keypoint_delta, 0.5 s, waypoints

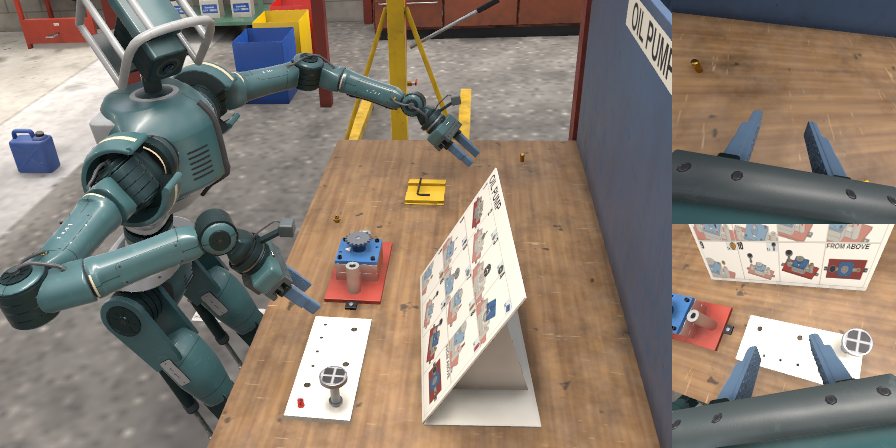R -105 716 974, 62 77 17, 26 0 -96, 58. L 300 808 1671, 70 64 -33, -43 0 -90, 51. Base. Camera 1743, -4 51 86, 100 8 0

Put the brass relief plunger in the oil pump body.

R500500500 L500500500 B531531500
